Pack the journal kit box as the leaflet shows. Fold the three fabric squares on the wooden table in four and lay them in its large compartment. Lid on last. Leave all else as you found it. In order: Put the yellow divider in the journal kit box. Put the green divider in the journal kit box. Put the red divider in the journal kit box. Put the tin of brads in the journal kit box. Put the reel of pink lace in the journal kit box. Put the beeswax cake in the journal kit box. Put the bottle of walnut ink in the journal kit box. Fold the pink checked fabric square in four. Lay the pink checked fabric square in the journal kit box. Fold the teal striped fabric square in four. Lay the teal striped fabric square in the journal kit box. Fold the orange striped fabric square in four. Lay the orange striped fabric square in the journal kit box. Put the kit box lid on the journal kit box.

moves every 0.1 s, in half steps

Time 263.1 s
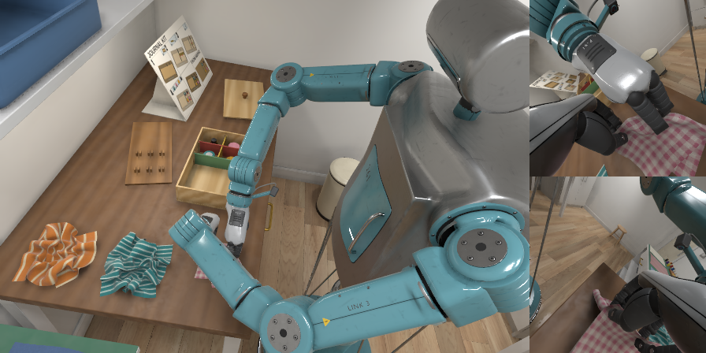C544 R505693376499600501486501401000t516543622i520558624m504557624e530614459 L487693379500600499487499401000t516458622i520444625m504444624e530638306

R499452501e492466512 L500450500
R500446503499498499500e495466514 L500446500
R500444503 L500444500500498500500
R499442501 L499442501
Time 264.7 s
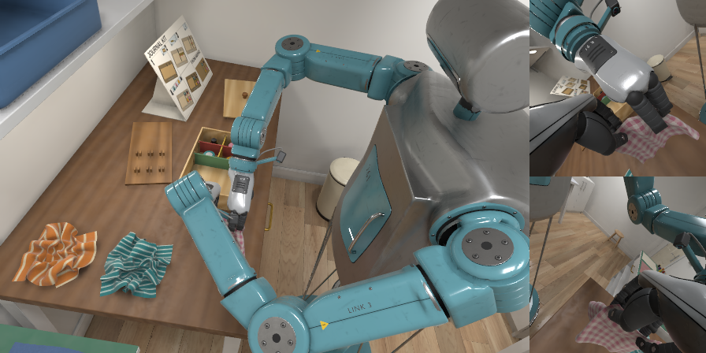C544 R504665377500600500487500401000t516543622i520558624m504557624e529597466 L486665379501600501490501401000t516458622i520444625m504444624e524630301

hold
hold
hold
hold
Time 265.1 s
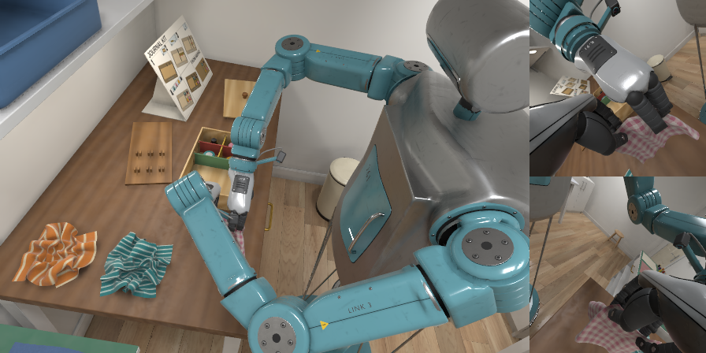C544 R504665377500600500487500401000t516543622i520558624m504557624e529597466 L486665379501600501490501401000t516458622i520444625m504444624e524630301

hold
hold
R500504500499498499500 L499504501500498500500
R499508501496498499500 L497508500
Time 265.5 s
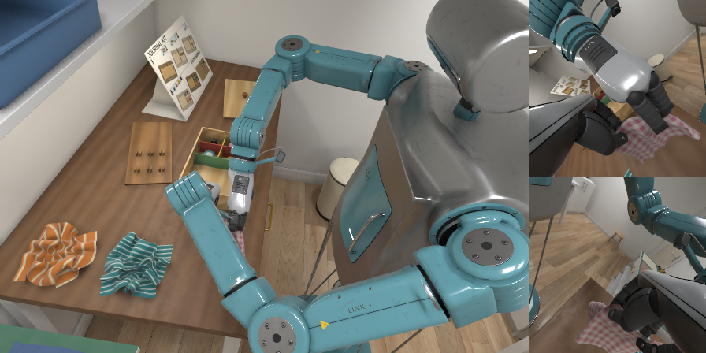C544 R504665377500600499487499401000t516543622i520558624m504557624e529598466 L486665379501600501491501400000t516458622i520444625m504444624e524630301

R496516502493500499500 L496518499
R494526503490500502500e507520507 L494526500499500501500
R493538505486500504500e513530512 L492536503
R490544505482500502500e518544513 L489544503499498501500
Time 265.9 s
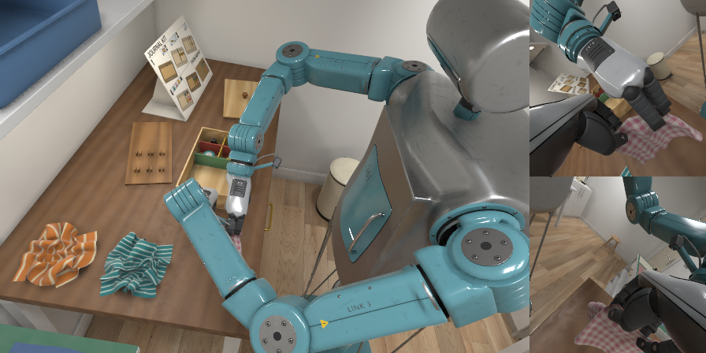C544 R503672377499600491488491401000t516543622i520558624m504557624e531602468 L485672380500600500491500400000t516458622i520444625m504444624e525631302

R490546505480500501500 L487548502
R489546506480500501500 L489546501500498500500
R490542505485500502500 L492538500501498501500
R494534503487500502500 L493530502
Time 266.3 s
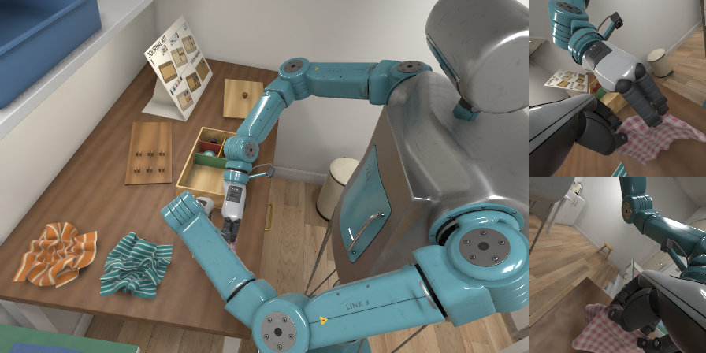C544 R501681378498598478488478403000t516543622i520558624m504557624e536614470 L482681380500600500492500400000t516458622i520444625m504444624e526634305

R496522502490500502500 L494520500
R496512502 L497512500
R499506501 L499506501
hold
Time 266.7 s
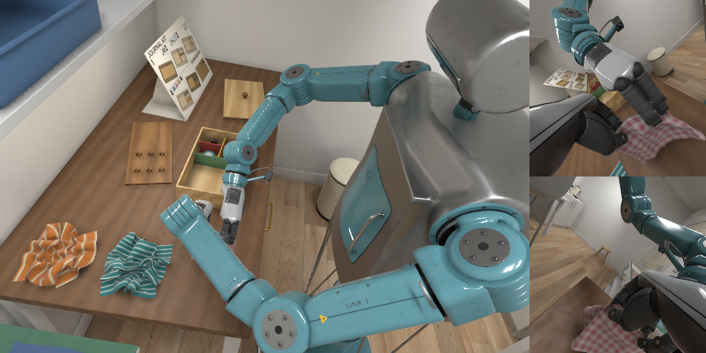C544 R500683378498597475488475404000t516543622i520558624m504557624e538618470 L482683380500600500492500400000t516458622i520444625m504444624e527634306

hold
hold
B501499500
B505492498
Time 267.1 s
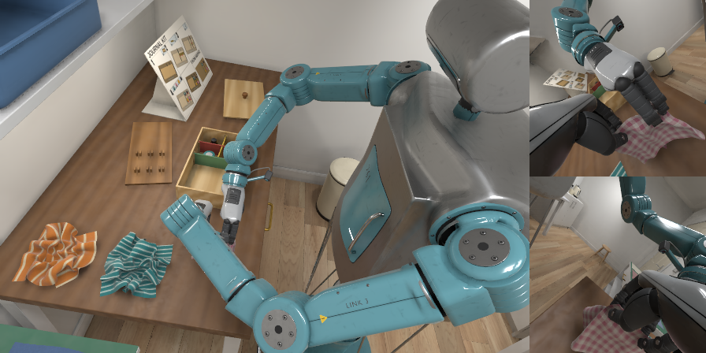C544 R500683378497597475488475404000t516543622i520558624m504557624e538618470 L482683380499600500492500400000t516458622i520444625m504444624e526635306

B513480495
B521468493
R496502507497500500500 B526459491
R497500503 B528456490
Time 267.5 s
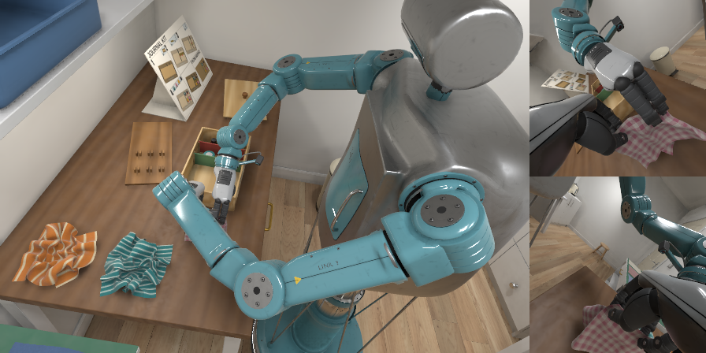C544 R492683397497597474486474404000t516543622i520558624m504557624e533619485 L473683399500600500490500401000t516458622i520444625m504444624e518635321

B526460491
B520469493
B512482496
L503498494500498500500 B504492498
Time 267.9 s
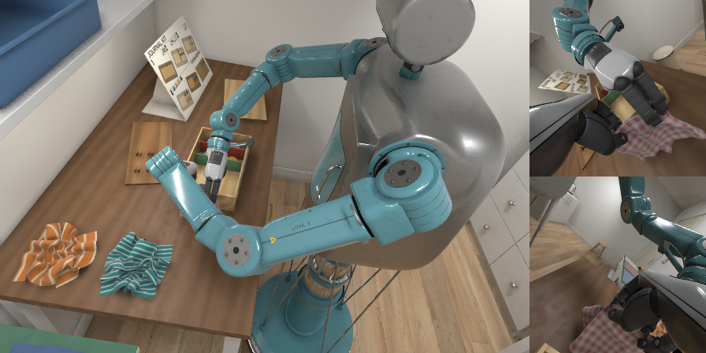C544 R485683412496596474484474405000t516543622i520558624m504557624e528619501 L467683414500600500488500401000t516458622i520444625m504444624e509634337

B500487499
B499472500
B500458500
B501451499
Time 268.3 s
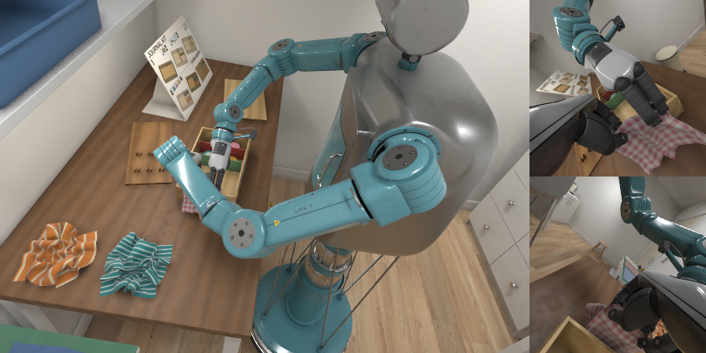C544 R487683425496597474484474405000t516543622i520558624m504557624e529619512 L469683427500600500489500401000t516458622i520444625m504444624e510635348

B502452498
R501500496 B501462499
B501478500
hold
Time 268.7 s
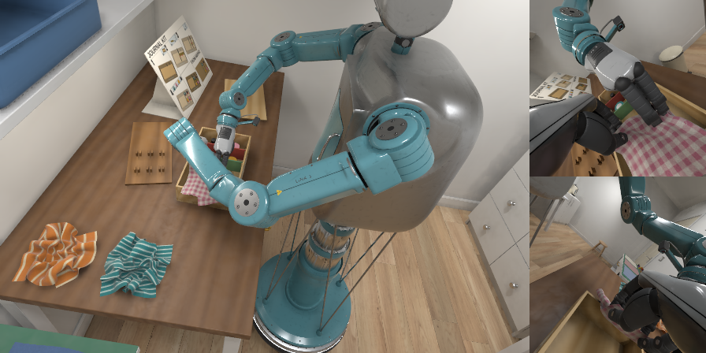C544 R489683440496596474484474405000t516543622i520558624m504557624e531619529 L470683443500600499488499401000t516458622i520444625m504444624e512635365

hold
hold
hold
hold
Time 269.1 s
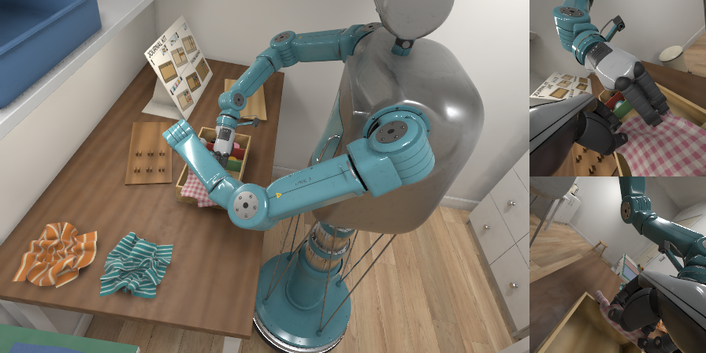C544 R489683438496597474484474405000t516543622i520558624m504557624e531619528 L470683441500600500488500401000t516458622i520444625m504444624e511635364

hold
hold
hold
hold
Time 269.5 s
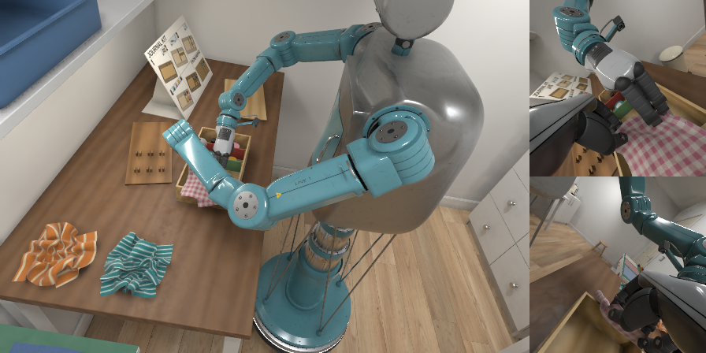C544 R489683438496597474484474405000t516543622i520558624m504557624e531619528 L470683441500600500488500401000t516458622i520444625m504444624e511635365

hold
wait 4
R500502500 L500502500
R500504503 L500504503
R500506506 L500506506
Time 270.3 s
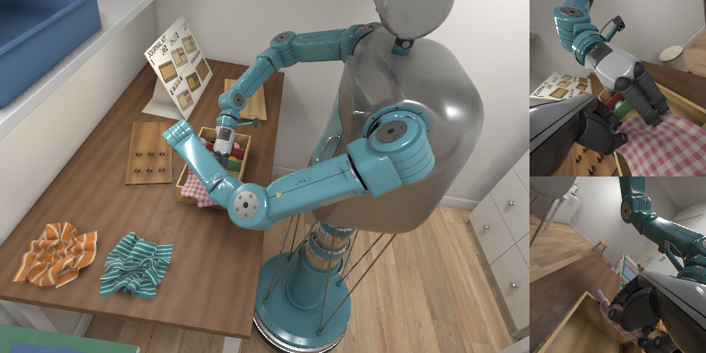C544 R489684438496597474484474405000t516543622i520558624m504557624e531619528 L470684441500600500488500401000t516458622i520444625m504444624e511635365

R501510511497500500500 L500510508
R501514514496498502500 L501514511
R501516517496498502500 L501516514
R501518517497498500500 L501518514
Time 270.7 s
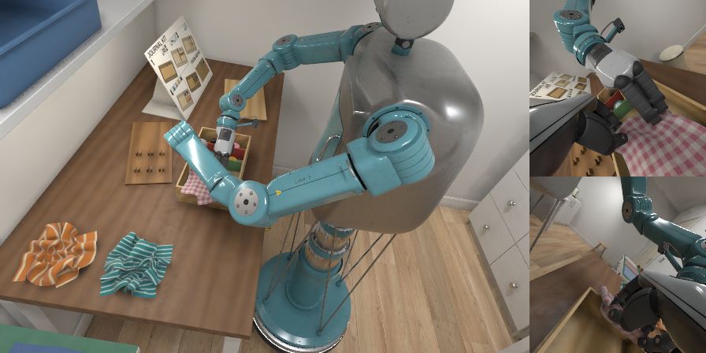C544 R489686441496596472485472405000t516543622i520558624m504557624e534622530 L470686443500600500488500401000t516458622i520444625m504444624e512635367

R501520517497498500500 L501518514
R500520518496498502500 L501518514
R500520518496500502500 L501518514
R501520517497500500500 L501520517
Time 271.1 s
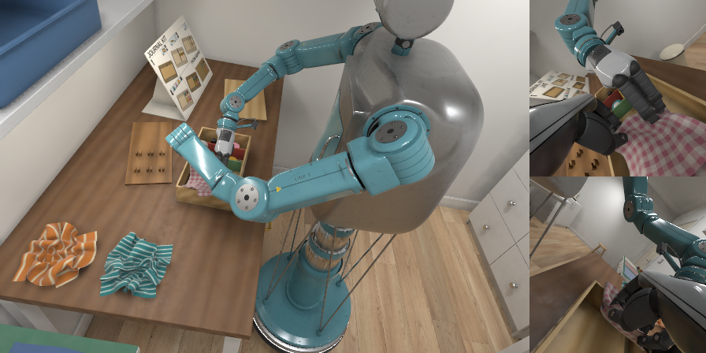C544 R489690445495595470486469406000t516543622i520558624m504557624e537626530 L470690447500600500488500401000t516458622i520444625m504444624e512636371

R502520515497500500500 L501520517
R501522517497500500500 L502520515
R502522515 L502520515
R502522515497500500500 L502520515
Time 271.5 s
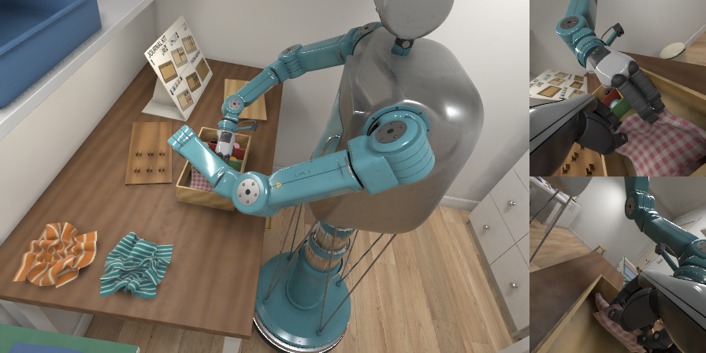C544 R489695448495595468486467406000t516543622i520558624m504557624e540630530 L471695450500600500488500401000t516458622i520444625m504444624e513636376

R501520517 L501520517
R502520518 L501520517
R501518517499500501500 L501518517
R501520517 L501518517
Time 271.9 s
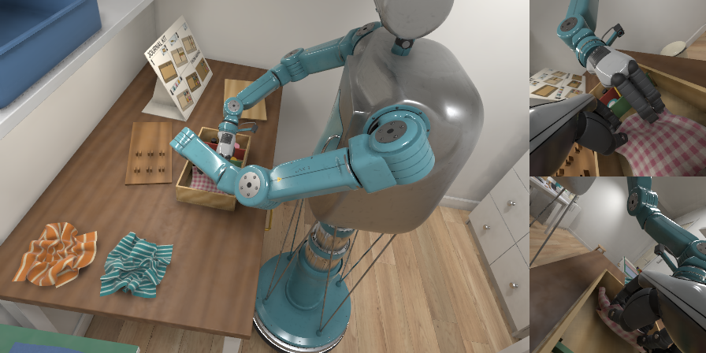C544 R490699452495594466486466407000t516543622i520558624m504557624e543633530 L471699454500600500488500401000t516458622i520444625m504444624e514636381

R501516517 L501516517
R501514514 L501512517e497488519
R501510511 L501510511e494488513
R500506508 L502508507e496492510
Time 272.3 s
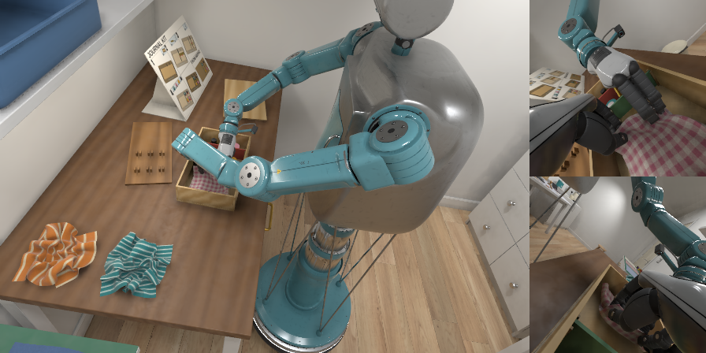C544 R490702455495594466486466407000t516543622i520558624m504557624e545634530 L471702457500600500488500401000t516458622i520444625m504444624e514634385

R502504504 L500504506e497494506
hold
R500502500
hold
R500500500
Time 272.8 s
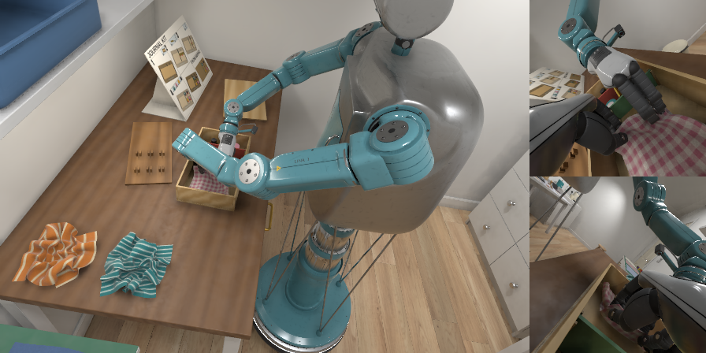C544 R490703456495594466486466407000t516543622i520558624m504557624e545634530 L471702457500600500488500401000t516458622i520444625m504444624e513633386

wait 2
Rt502516493i500487495m501495498 L500500500501498499500t502482492i500514494m501506497
Rt501504498i501495498m500499499 Lt500494497i501505497m500500499
R500500503t500491502i501503501m500505501 Lt499507501i501496500m500494500
Rt499487502i501506501m500506501 Lt499512502i500493501m500493501e494492500
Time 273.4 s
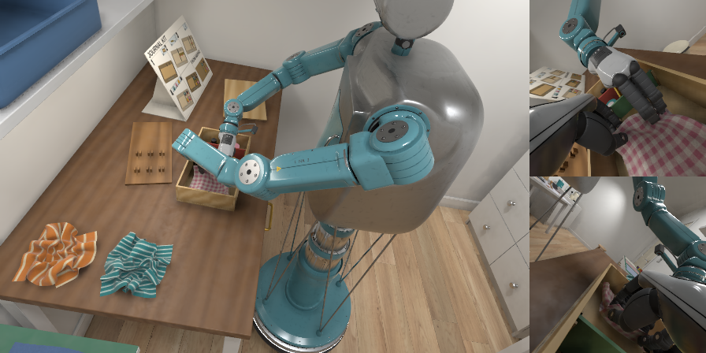C544 R490703456495594466487466407001t516541622i521557624m504559624e545634530 L471702457500600500489500401001t516459622i521443624m504442624e513633386

Rt499486502i500508501m500506501 Lt499514502i500492501m500493501
Rt499492501i500504500 Lt500508502i500495501m500497501
Rt500497501m500501500 Li500499500
hold
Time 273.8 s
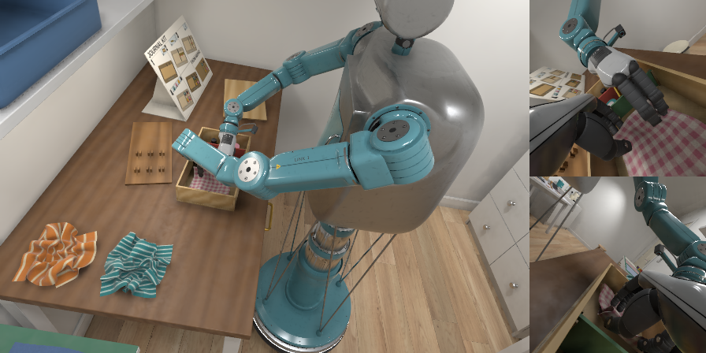C544 R490703456495594466486466407020t515529625i521564625m504564625e545634530 L471702457500600500489500401020t515471625i521436625m504436626e513632386

Rt500501500 Lt500499500
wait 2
R500498500501500499500 L500498503
R500494503 L499496504
R500490506503500500500 L500492506e490490499
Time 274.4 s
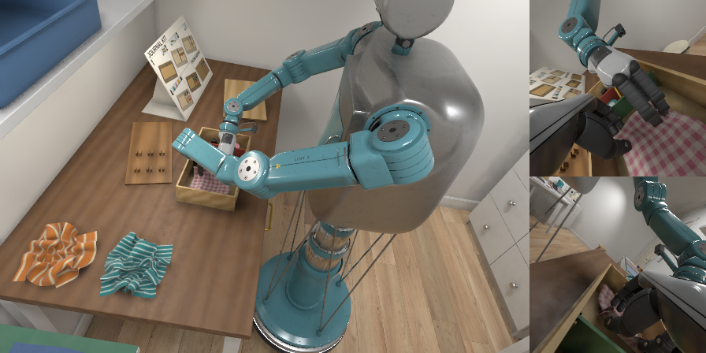C544 R490702456495594467486467407019t515530624i521564625m504564625e545634530 L471702458500600500489501401019t515470625i521436625m504436626e513632386

R500488508504502498500 L502488510e489488498
R501484511506502500500e492476517 L502484513e490488502
R504478514507500498500e493472520 L501480517500502500500e492488506
R501476517510500498500e493472520 L502476518e490484505
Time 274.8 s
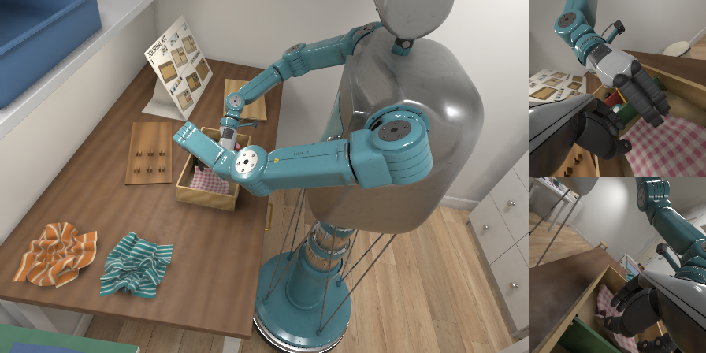C544 R490698459496596472485471405019t515530624i521564625m504564625e544629534 L472698461500600500489500401019t515470625i521436625m504436626e511629386

R501476514510500498500e492470517 L502474515e487482502
R499472510513500498500 L501474511e486478495
R502470504514498496500 L500472506e485478489
R500470497514498496500 L501472499
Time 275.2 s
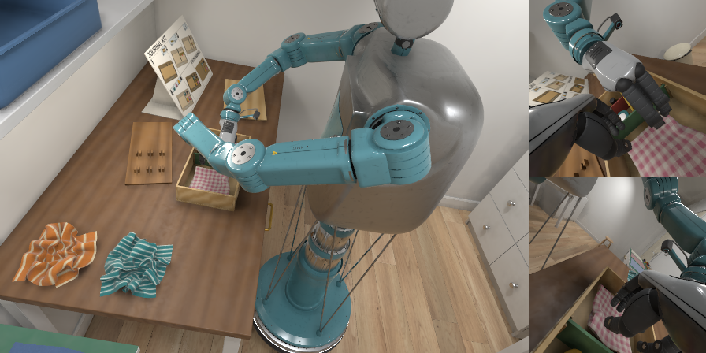C544 R490692461498598481485480403019t515530624i521564625m504564625e541622537 L472692463500600500488500401019t515470625i521436625m504436626e508625386

R498472493513500498500 L500472494
R498472487513500498500 L498474487
R498472485511500499500 L499472486
R498472482510500498500 L498472485
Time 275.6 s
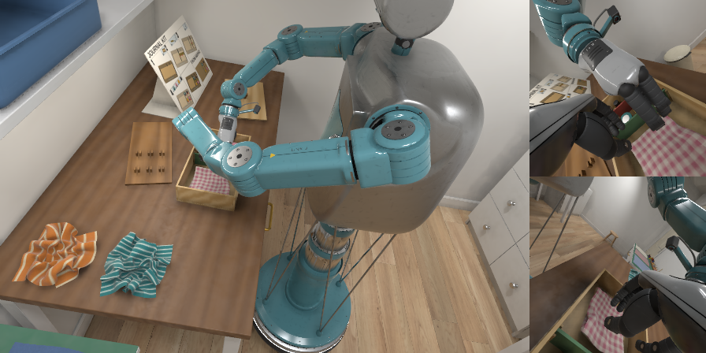C544 R490686459499599489485489402019t515530624i521564625m504564625e537616537 L472686461500600500488500401019t515470625i521436625m504436626e505623380

R500474482510500498500 L499472486
R499474483510500498500 L499474486
R498476485510500498500 L499476486
R498478487510500498500 L499480489
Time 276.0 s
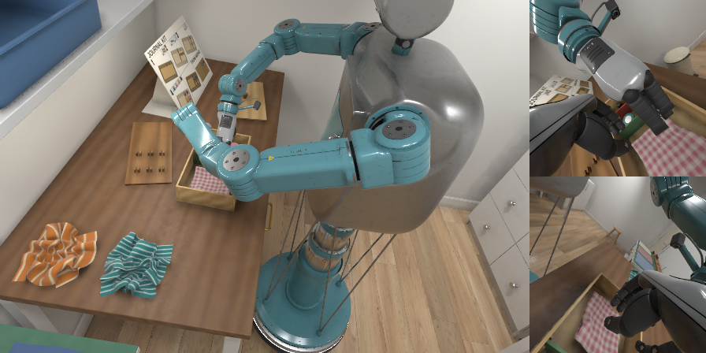C544 R490681456500600497485497401019t515530624i521564625m504564625e532611535 L471681458500600500488500401019t515470625i521436625m504436626e503621375

R498484490507500498500 L498484490
R500490494504500498500 L498488493
R501492496
R500496497 L499498499
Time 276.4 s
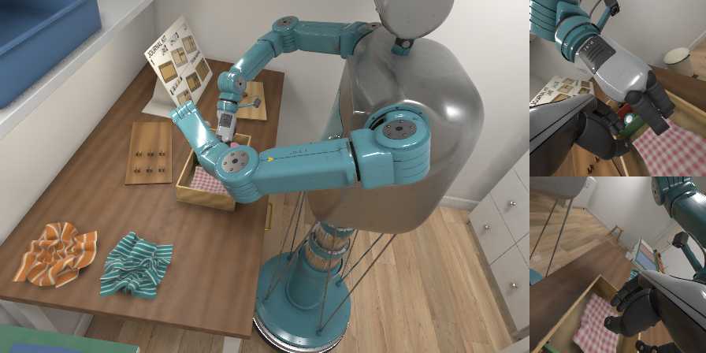C544 R490679454501600500485500401019t515530624i521564625m504564625e530609534 L471679457500600500488500401019t515470625i521436625m504436626e503620373

hold
hold
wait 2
R503500500501502501500 L500498494500498500500t500505500i500495500m500495500
R503498500501506501500 L498498490500494500500
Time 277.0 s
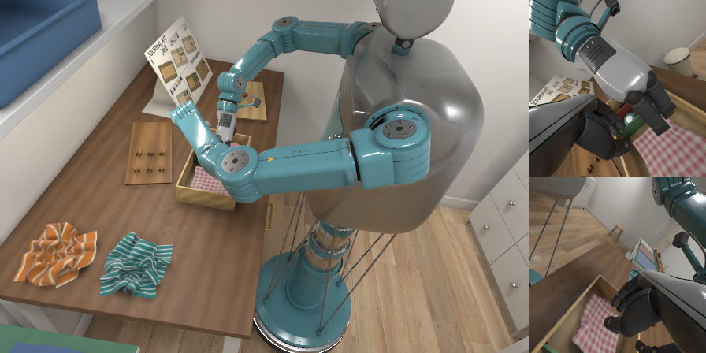C544 R490679454500600500484500401019t515530624i521564625m504564625e530609534 L471679456500600500489500401021t515471625i521435625m504435626e503620373

R506496500500512500500 L493496481500488500500
R507496501500516500500 L491494471500484500500e494492462
R511496499500522500500e506488511 L487492458500478500500
R513494498500526500500e508488512 L486492450500474500500
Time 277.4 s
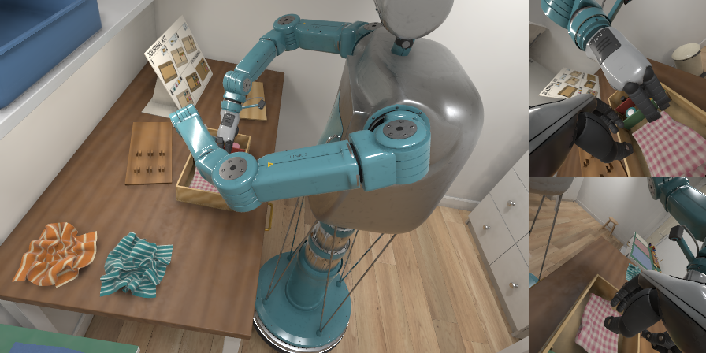C544 R491678454500600500473500404019t515530624i521564625m504564625e531607535 L469677450500600500501500400029t515475625i521431625m504431626e502618365

R514494496500530500500e511496512 L485490446500472500500
R514494499500532500500 L483490444500470500500
R511496497500532500500 L485492446499468499500
R508498494501530499500 L488494448499470499500
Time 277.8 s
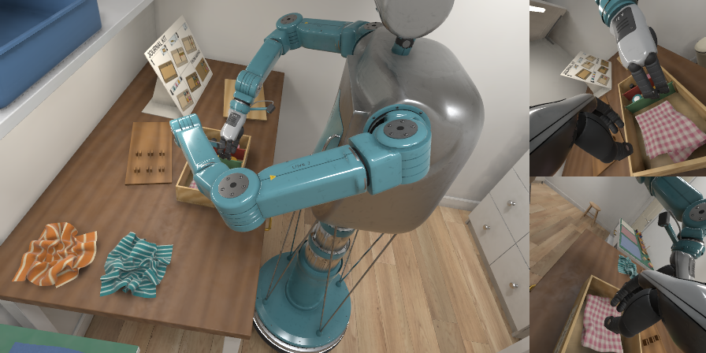C544 R494677454500600500452500412019t515530624i521564625m504564625e534608538 L466675438500600500523500403029t515475625i521431625m504431626e503617352

R502500491501530496500 L489496452500470500500
R499502489501532493500 L491498457500470500500
R499504489502532491500 L492500458500470500500
R498504490502530491500 L494502456500470500500
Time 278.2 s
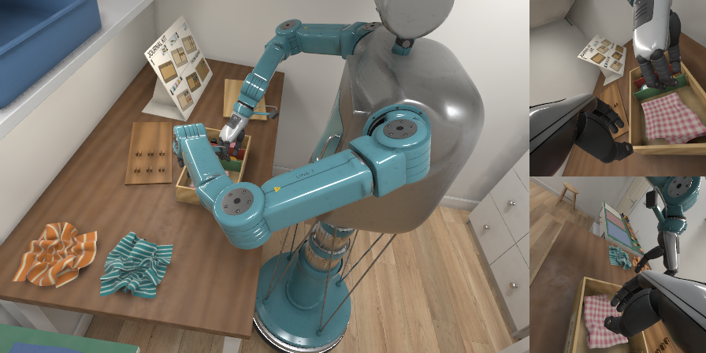C544 R495677452505600501433504426019t515530624i521564625m504564625e534612536 L464675429500600500544500410029t515475625i521431625m504431626e505616343

R498504490503530494500 L494502456500470500500
R498504490503530494500 L492500458500470500500
R497504489501530493500 L492500458500470500500
R497506489502530491500e486510479 L494500459500470500500
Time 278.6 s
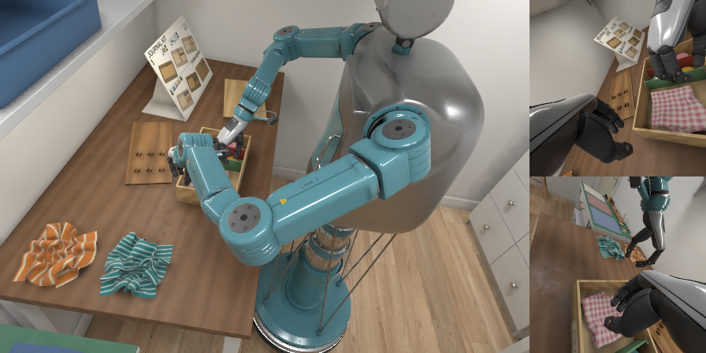C544 R494678450510599501419509442019t515530624i521564625m504564625e532616532 L462675420500600500563500422029t515475625i521431625m504431626e509617336

R498506487502530491500 L494500459497470500500
R498504487503530494500 L495500461499470499500
R498506485501530493500 L497500462500472500500e512498478
R498506482498530493500 L498502463500474500500
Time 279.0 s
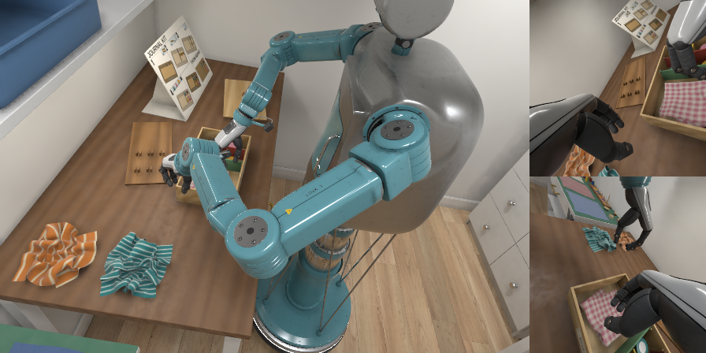C544 R494679447516599499409515462019t515530624i521564625m504564625e530619527 L461675411500600500579500438029t515475625i521431625m504431626e512618330

R498508479498530493500 L498502466500476500500
R496508478498530493500 L498504469500476500500
R496506478498530493500 L500504470499476501500
R498506479495530493500 L500502467499476501500
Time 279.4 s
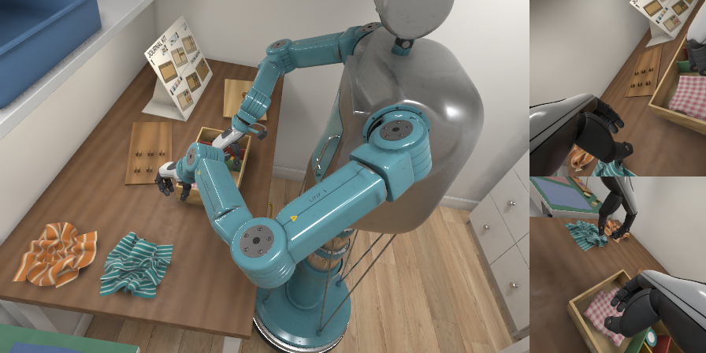C544 R493681442521598493403519483019t515530624i521564625m504564625e528623520 L461676404500600500588500453029t515475625i521431625m504431626e515619327

R498506479495530493500 L500502467500476500500
R498508479498528493500e490510469 L500502470500478500500
R498506482500522494500 L500502476500482500500
R498504485498518496500 L499502480500484500500
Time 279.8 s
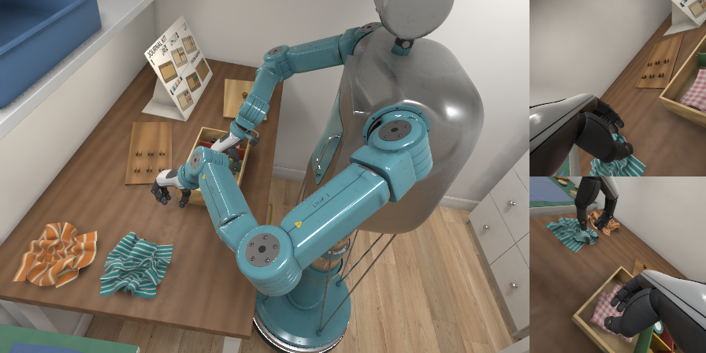C544 R493682437524596486403524503019t515530624i521564625m504564625e526626514 L461676398500600500595500468029t515475625i521431625m504431626e517620324

R501502490497514497500 L498502487500488500500
R498502496499508499500 L501500493499494499500
L501500496
hold
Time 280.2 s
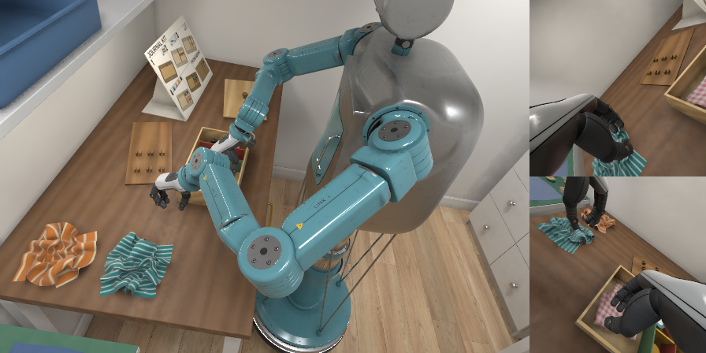C544 R493683436524596484404526509019t515530624i521564625m504564625e526627512 L461676396500600500596500473029t515475625i521431625m504431626e518620324

hold
hold
Rt504501500i500505501m500501500
Rt528514497i502526501m500512503
Rt546532485i504555491m500545503
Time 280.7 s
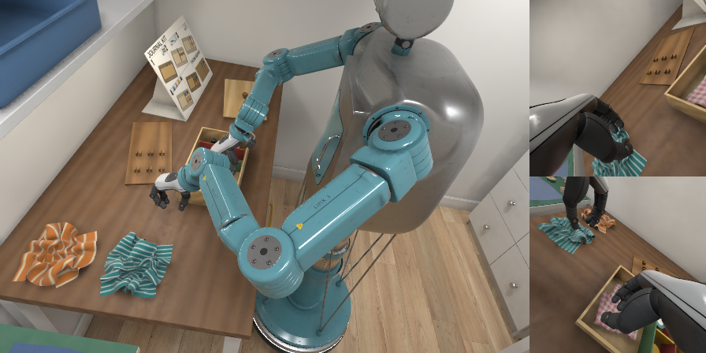C544 R493683436524596484404526509025t532536624i522580627m504572628e526627512 L461676396500600499596500473029t515475625i521431625m504431626e518620324

Rt545549469i504561481m500573488
Rt521556457i504551472m500567478
Rt496546463
Rt487527478
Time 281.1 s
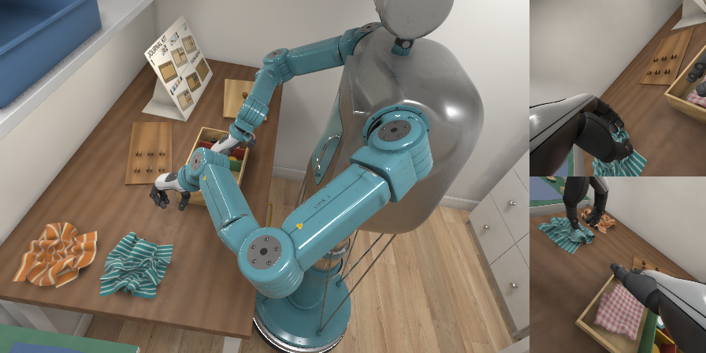C544 R493683436524596484404526509030t564598578i527640600m504646609e526627512 L461676396500600500596500473029t515475625i521431625m504431626e518620324

Rt490509495i500502498m501502498
Rt495498505i501493508m501480513
Rt494489513i502485514m501423513
Rt486483516i502473519m501397475
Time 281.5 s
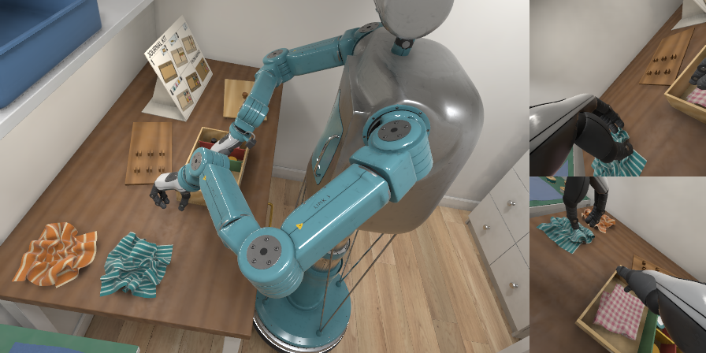C544 R493683436524596484404526509002t554596585i528631609m505595626e526627512 L461676396500600500596500473029t515475625i521431625m504431626e518620324

Rt477481513i502480513m501422441
Rt481488507i501487507
Rt490494502i500492504
Rt497498499m500501493
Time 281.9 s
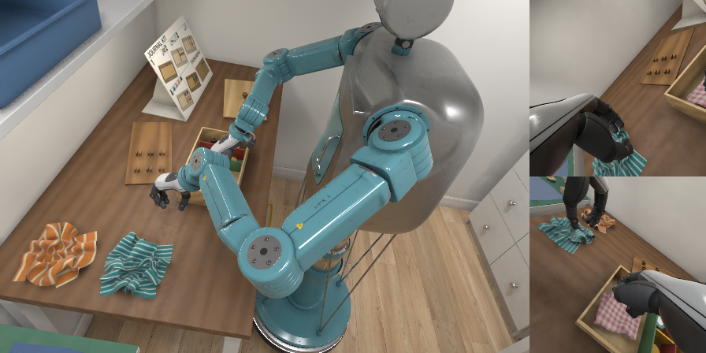C544 R493683436524596484404526509000t533581594i529612621m506540566e526627512 L461676396500600500596500473029t515475625i521431625m504431626e518620324

Rt500497500
Ri500499500m500500499
hold
hold
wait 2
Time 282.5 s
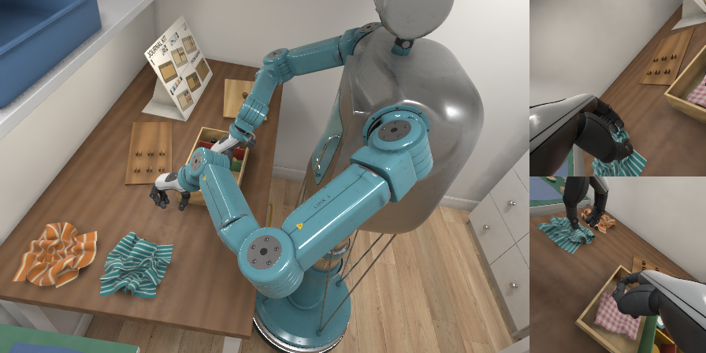C544 R493683436524596484404526509000t533578595i529610621m506540564e526627512 L461676396500600500596500473029t515475625i521431625m504431626e518620324

R500502500
R500506500
R500514497
R498520496
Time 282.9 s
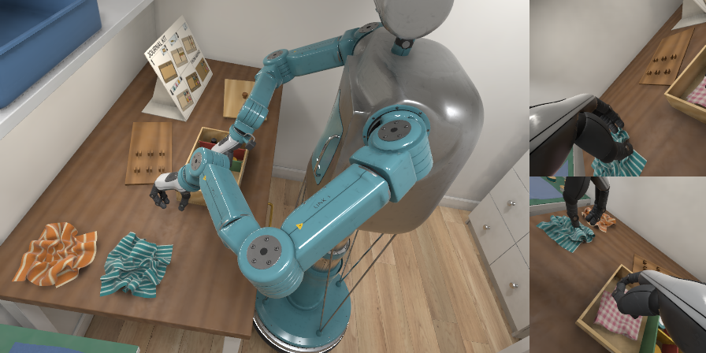C544 R493685436524596484404526509000t533578595i529610621m506540564e526628512 L461676396500600499596500473029t515475625i521431625m504431626e518620324

R497528497500502500500
R497534497
R497538497
R499538499
